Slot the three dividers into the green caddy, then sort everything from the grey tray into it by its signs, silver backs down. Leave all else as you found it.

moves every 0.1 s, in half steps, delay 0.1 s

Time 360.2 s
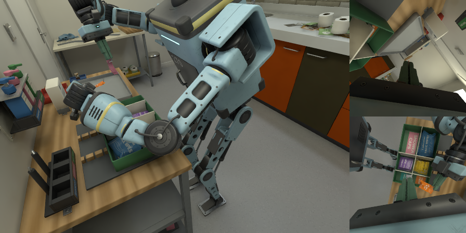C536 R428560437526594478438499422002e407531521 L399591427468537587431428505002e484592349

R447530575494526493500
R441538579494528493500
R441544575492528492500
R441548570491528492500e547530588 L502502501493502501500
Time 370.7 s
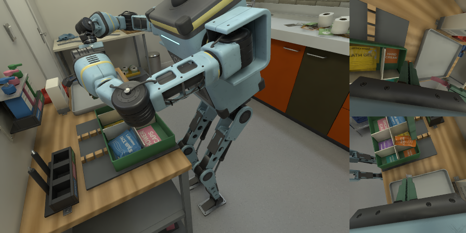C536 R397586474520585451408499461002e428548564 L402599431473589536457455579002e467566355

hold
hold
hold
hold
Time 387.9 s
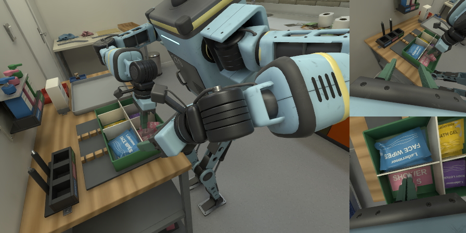C536 R460614388483598491453500588002e422558455 L478576332432557545555499583059e590535326

R523530458
R520528463e534528471
R520526465
R513522475
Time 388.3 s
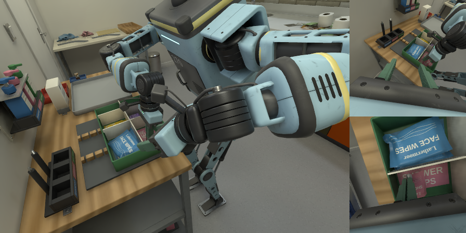C536 R465621379483598491453500588002e430563448 L478576332432557545555499583059e590535326

R502518495
R495516507
R492516514
R493514516
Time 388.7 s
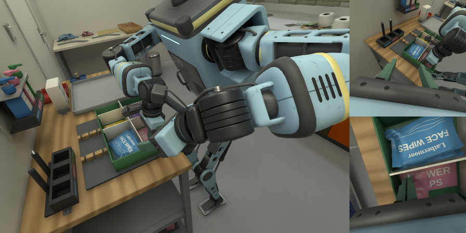C536 R465625377482598490453500588002e432566446 L478576332432557545555499583059e590535325

R493510516
R492508514
R493508512
R496506509500500500518
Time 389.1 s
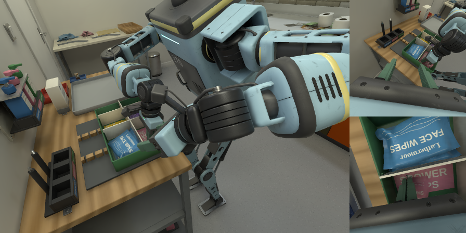C536 R463627381483598490453500588002e430567449 L478576332432557545555499583059e590535326

R496502505
hold
hold
hold
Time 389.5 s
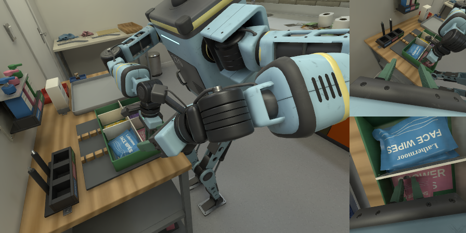C536 R463628382483598490453500588020e429568450 L478576332432557545555499583059e590535326

hold
hold
R500486500
R501470503
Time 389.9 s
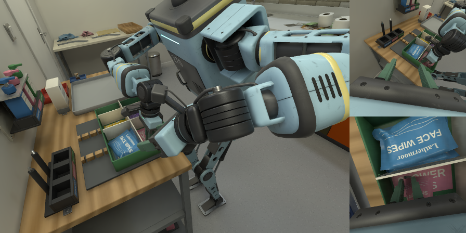C536 R463627382483598490453500588020e429567450 L478576332432557545555499583059e590535326

R502452505
R503436508500500500503
R505422513
R507418518499496502521
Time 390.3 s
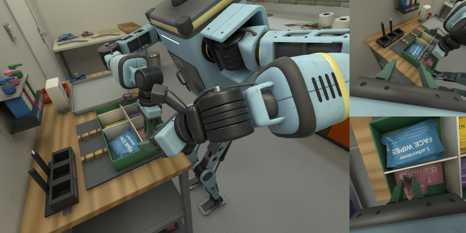C536 R463615383483598490453501588023e427563450 L478576332432557546555499583059e590535326

R508432526497486507500
R508450532493478512526
R508464532492474514500
R507470529493474512514
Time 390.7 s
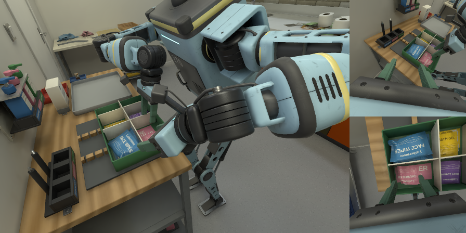C536 R465601389478596483442501582063e424554452 L478576332432557546555499583059e590535326

R505478519494480508500
R505486513496488505500
R501494507498494504500
R499498502499498502500
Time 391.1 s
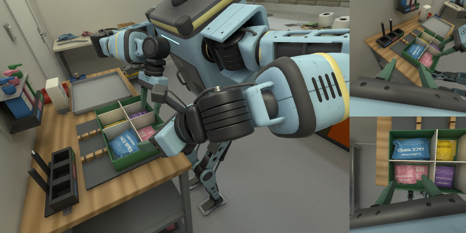C536 R467597393475594476432500573071e421550455 L478576332432557546555499583059e590535326

hold
hold
hold
hold
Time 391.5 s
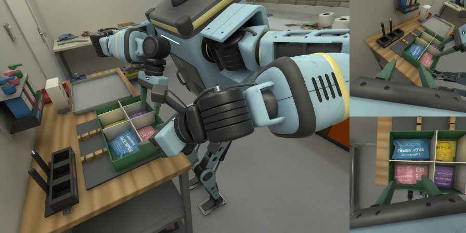C536 R466597393474594476432500573071e421550455 L478576332432557545555499583059e590535326

hold
hold
hold
hold
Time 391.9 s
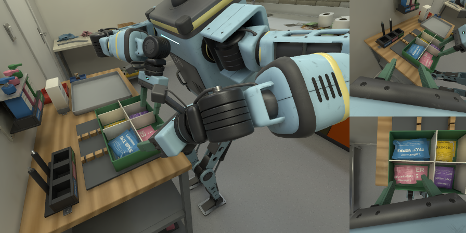C536 R467597393474594476432500573071e421550455 L478576332432557545555499583059e590535326

hold
hold
hold
hold
hold
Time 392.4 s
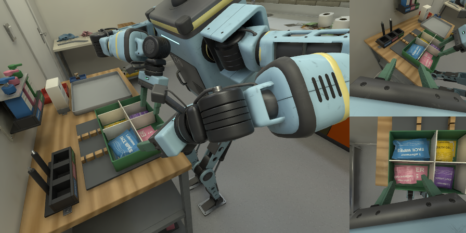C536 R467597393474594476432500573071e421550455 L478576332432557545555499583059e590535326

hold
hold
hold
hold
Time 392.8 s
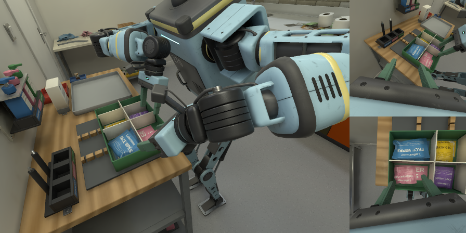C536 R467597393474594476432500573071e421550455 L478576332432557545555499583059e590535326

hold
hold
hold
hold
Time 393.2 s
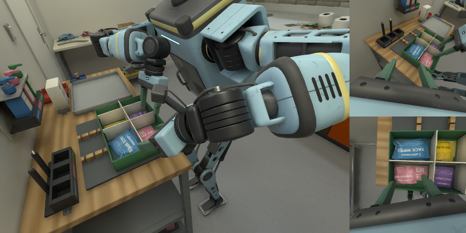C536 R467597393474594476432500573071e421550455 L478576332432557545555499583059e590535326

hold
B499499502
B495498508
R502500501 B488496518
B482493527
L505498502 B477490536
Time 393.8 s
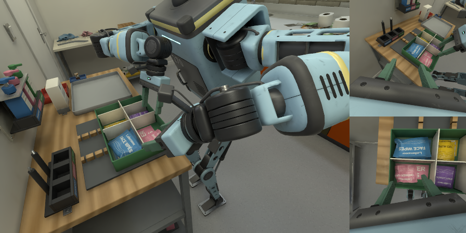C536 R469597393475594475430500571071e423550454 L483576332431557544553499585059e595535329

B472488544
B467486552
B463484558
B458482565
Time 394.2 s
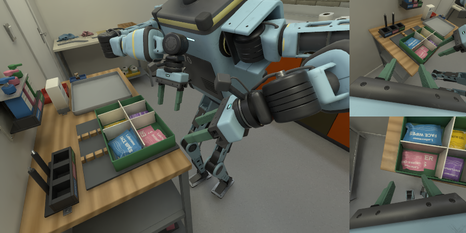C536 R487597396479594472421500561071e433550450 L508576338426557534541499591059e619535349

B455481570
B453479574
B453478576
B452478577
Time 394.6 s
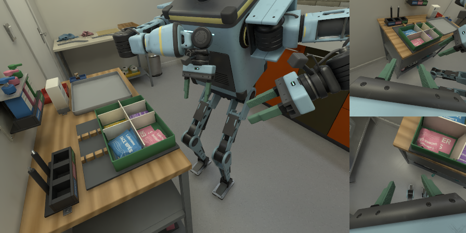C536 R514597406485594468410500543071e449550447 L548576353420557517521499598059e653535388

B450477580
B450477579
B450477578
B452479575
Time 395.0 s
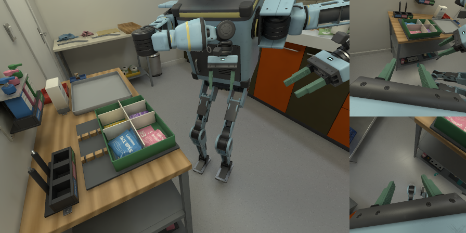C536 R541597423493594466402500520071e468550448 L586576380418557498497499600059e681535440

B455480572
B458481567
B462483561
B465485555
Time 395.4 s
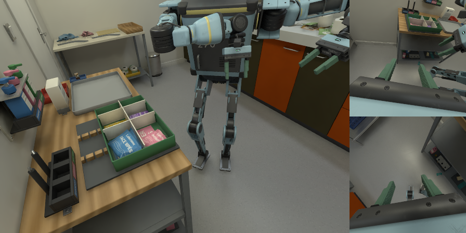C536 R562597445501594465400500498071e485550452 L615576413421557479474499597059e694535492

B469487548
B474489541
B480492532
B485494523
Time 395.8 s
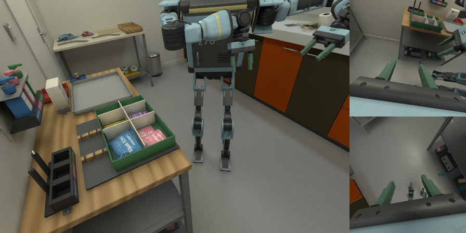C536 R572597463506594465402500483071e496550458 L630576439425557467460500592059e696535528

B491497513
B497499505
hold
hold
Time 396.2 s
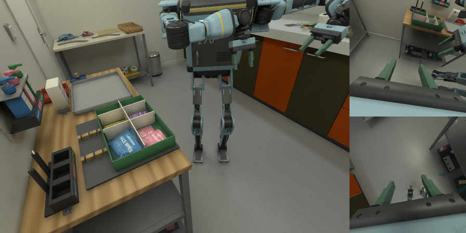C536 R575597468508594465402500478071e499550460 L634576447426557464456500590059e696535540

hold
hold
hold
hold
